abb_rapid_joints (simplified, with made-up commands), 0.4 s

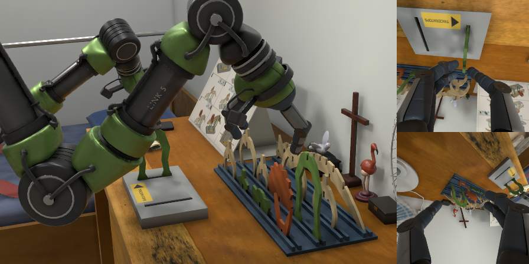R joints 20 16 126 7 -105 -137, 537 -297 292, 22 46 -86, -68 70 20, 80, tips 0 -49 145, 12 48 147, -12 48 147. L joints -10 -5 130 -41 -108 -95, 450 224 169, 29 -7 -96, 5 100 -6, 16, tips 0 17 145, 12 -16 147, -12 -16 147. Torso joints 789. Base. Camera 206 -1095 593, 25 91 -32, 96 -28 -4
T_ROB_R: MoveAbsJ [19.9,16.0,126.3,6.8,-104.5,-136.8], v10, fine, tool0;
T_ROB_R: g_MoveTo 79.9;
T_ROB_R: Set_thumb [0.0,-49.0,145.5];
T_ROB_R: Set_index [11.5,48.1,147.0];
T_ROB_R: Set_middle [-11.5,48.1,147.0];
T_ROB_L: MoveAbsJ [-9.7,-5.5,130.1,-40.8,-108.4,-95.3], v10, fine, tool0;
T_ROB_L: g_MoveTo 15.6;
T_ROB_L: Set_thumb [0.0,16.8,145.4];
T_ROB_L: Set_index [11.5,-15.8,146.7];
T_ROB_L: Set_middle [-11.5,-16.0,147.0];
Set_torso [789.1];
Set_base [0.0,0.0,0.0];

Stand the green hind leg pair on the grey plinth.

T_ROB_R: MoveAbsJ [19.9,16.0,126.2,6.8,-104.5,-136.8], v10, fine, tool0;
T_ROB_R: g_MoveTo 80.3;
T_ROB_R: Set_thumb [0.0,-49.2,145.8];
T_ROB_R: Set_index [11.5,48.4,147.0];
T_ROB_R: Set_middle [-11.5,48.4,147.0];
T_ROB_L: MoveAbsJ [-12.7,0.8,130.4,-30.5,-100.1,-106.8], v200, fine, tool0;
T_ROB_L: g_MoveTo 20.3;
T_ROB_L: Set_thumb [0.0,19.1,145.4];
T_ROB_L: Set_index [11.5,-18.3,146.7];
T_ROB_L: Set_middle [-11.5,-18.5,147.0];
Set_base [0.0,-0.1,0.0];
